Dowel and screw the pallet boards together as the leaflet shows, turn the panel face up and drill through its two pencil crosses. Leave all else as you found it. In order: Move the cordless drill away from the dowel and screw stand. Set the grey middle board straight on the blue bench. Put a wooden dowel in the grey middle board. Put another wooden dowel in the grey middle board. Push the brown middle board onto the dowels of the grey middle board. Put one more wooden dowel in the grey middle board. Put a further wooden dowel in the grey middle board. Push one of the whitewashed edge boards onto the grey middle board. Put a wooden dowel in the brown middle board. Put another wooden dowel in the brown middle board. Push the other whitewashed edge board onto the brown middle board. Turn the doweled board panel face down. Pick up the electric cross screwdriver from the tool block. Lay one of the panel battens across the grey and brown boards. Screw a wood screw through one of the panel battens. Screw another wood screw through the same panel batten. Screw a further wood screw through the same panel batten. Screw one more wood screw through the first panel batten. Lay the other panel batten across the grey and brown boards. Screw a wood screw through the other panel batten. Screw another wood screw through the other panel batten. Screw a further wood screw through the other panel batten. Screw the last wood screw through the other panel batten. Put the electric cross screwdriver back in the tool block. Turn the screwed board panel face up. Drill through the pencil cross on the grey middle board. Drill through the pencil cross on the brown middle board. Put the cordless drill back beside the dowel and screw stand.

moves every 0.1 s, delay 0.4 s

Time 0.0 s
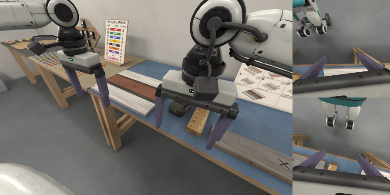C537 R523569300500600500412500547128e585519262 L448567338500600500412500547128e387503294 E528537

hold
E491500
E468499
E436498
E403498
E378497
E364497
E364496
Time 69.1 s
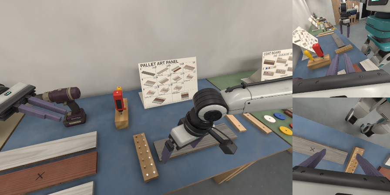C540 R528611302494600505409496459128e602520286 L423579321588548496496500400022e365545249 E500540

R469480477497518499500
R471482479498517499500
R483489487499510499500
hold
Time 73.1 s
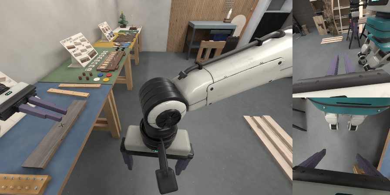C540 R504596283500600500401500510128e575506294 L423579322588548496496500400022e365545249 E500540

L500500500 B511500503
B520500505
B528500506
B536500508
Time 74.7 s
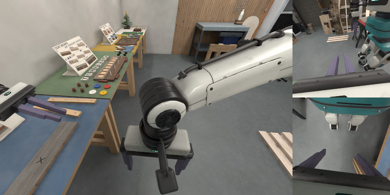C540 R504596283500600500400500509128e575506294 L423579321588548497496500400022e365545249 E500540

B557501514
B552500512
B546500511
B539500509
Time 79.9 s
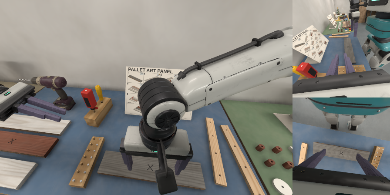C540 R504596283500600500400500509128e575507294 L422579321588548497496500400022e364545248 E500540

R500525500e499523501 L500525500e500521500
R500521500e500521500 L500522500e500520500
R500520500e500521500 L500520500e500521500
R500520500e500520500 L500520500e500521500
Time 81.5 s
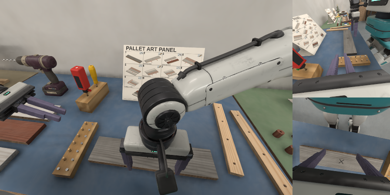C540 R504596283500600500400500509128e575506294 L422579321588548497496500400022e364545248 E500540

R508508497500502500500 L504508508500501491500
R513515496500503500500 L507511513499502486500
R513521496500503500500 L508513515499502484500
R509523497 L507513514499502485500
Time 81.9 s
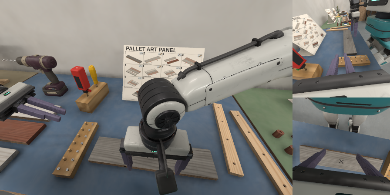C540 R504596283500600500400500509128e575507294 L422579321588548497496500400022e364545248 E500540

R504520499 L506513513499502486500
R501517500 L505515510500502488500e521526522
R500513502 L503520505500501494500e517524514
R501509503 L501519502500500498500e511517507
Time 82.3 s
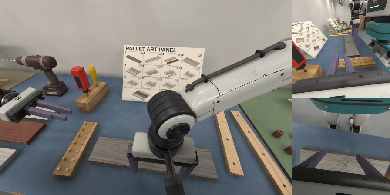C540 R508602282500600500401500513128e578509294 L425584326595531494494500400022e369552256 E500540

R500504502 L501510500
L501503500
R500500500
hold
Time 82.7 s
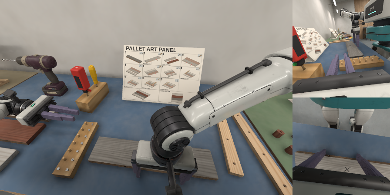C540 R509610282500600500401500513128e577513296 L427591330599514491491500400022e377562265 E500540

hold
L508506501499500500500
L514513501e506511500
L515515500e506512500
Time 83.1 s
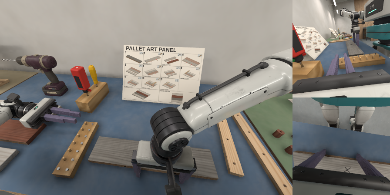C540 R509610282500600500401500513128e577514296 L427593330599514492491501400022e378564266 E500540

L511512500e504508501
L505510500
L501508500
hold
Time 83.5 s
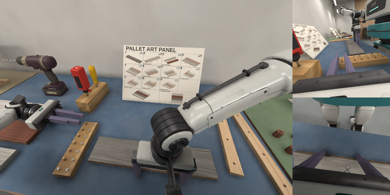C540 R509611282500600500401500513128e577514296 L430596331599514491491500400022e379566266 E500540

hold
L500500500500500500478
hold
hold
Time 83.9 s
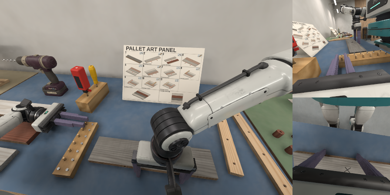C540 R509611282500600500401500513128e577514296 L433600331599514491491500400022e381569266 E500540

hold
hold
hold
hold
hold
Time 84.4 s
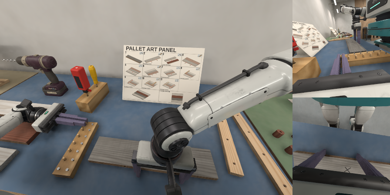C540 R509611282500600500401500513128e577514296 L433601331599514491491500400006e381569266 E500540

L500493500
L500485500
L501476499501501500500
L504471498502501500500
L513474495508503500500
L523480491514505499500
L529484489516506498500
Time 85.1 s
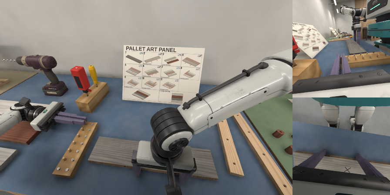C540 R509611282500600500401500513128e577514296 L433598331599514491491500400006e380568265 E500540

L528486488517506499500
L528486488517507499500
L528486489517508500500
L528488489517509500500e502497505
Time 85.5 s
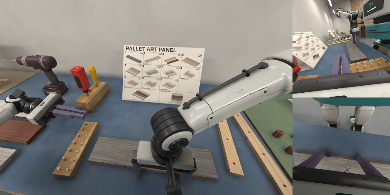C540 R509611282500600500401500513128e577514296 L439587328598515488487512402006e376565262 E500540

L528488489516509500500
L528489489515509500500
L528489489516509500500
L527490490516510500500
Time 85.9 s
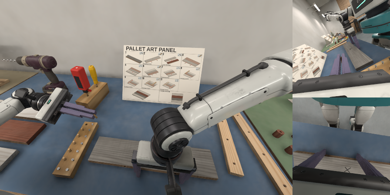C540 R509611282500600500401500513128e577514296 L452580323597518482477537410006e376565261 E500540

L526491490515511500500
L526492490514511500500
L526494491514511500500
L525495492514511500500
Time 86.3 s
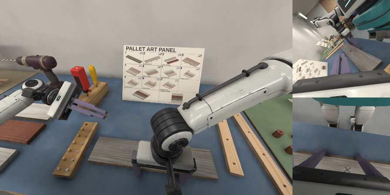C540 R509611282500600500401500513128e577514296 L463576319594523475466555424006e378565265 E500540

L524496493514511499500
L523497493514512499500
L522498493514512499500
L522499495514512499500e517495517
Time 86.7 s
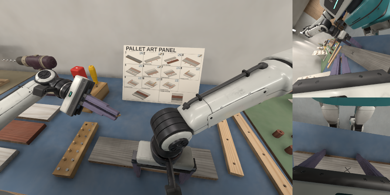C540 R509611282500600500401500513128e577514296 L476572314588531464454572448006e384565272 E500540

L521500495514512498500
L520502496513512498500
L519502497513512498500
L518504497514512497500
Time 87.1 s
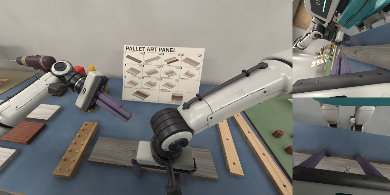C540 R509611282500600500401500513128e577514296 L485570311582537457448580471006e392565280 E500540

L517505498514512497500
L516505499513512497500
L515506500513512498500
L514508500513513498500
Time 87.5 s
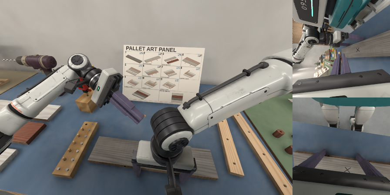C540 R509610282500600500401500513128e577514296 L494571309575545451448585498006e401563287 E500540

L513508500513513497500
L512508501513512497500
L511509501513512497500
L511510502513513497500
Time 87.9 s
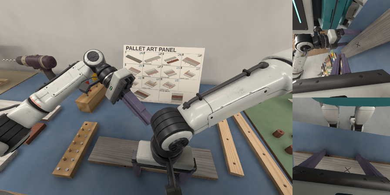C540 R509610282500600500401500513128e577514296 L503573308566553447455585529006e410562292 E500540

L510510503513513498500
L509510503513513498500
L508510503513513498500
L508511503513513498500
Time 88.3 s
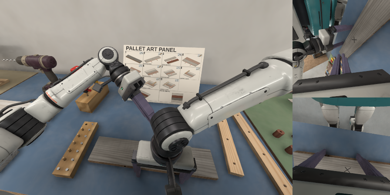C540 R509610282500600500401500513128e577514296 L508577308558561446467578553006e418560295 E500540

L507510503513513498500
L506510504512513499500
L506510504512514499500
L505510504512514499500
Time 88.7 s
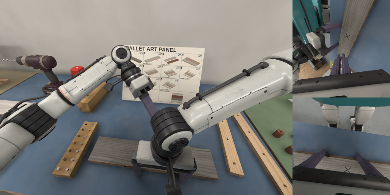C540 R509610282500600500401500513128e577514296 L512581310549570447483567573006e426558298 E500540

L504509504512514499500e509491503
L503509504511515500500
L503509504511515500500
L503508503510515500500
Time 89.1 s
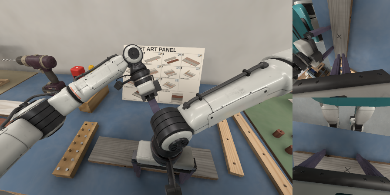C540 R509610282500600500401500513128e577514296 L515586311540578452502552585006e432556299 E500540

L501507504510515500500
L501506504510516501500
L501505503509516501500
L501505503508516501500
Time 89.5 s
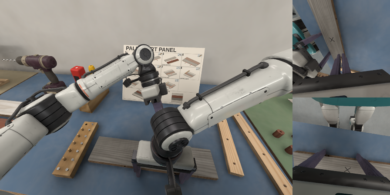C540 R509610282500600500401500513128e577514296 L517590313530586458522536590006e437553300 E500540

L500505503508516501500
L500504503508517500500e506491501
L500503503507517500500e504484502
L499502503506517501500
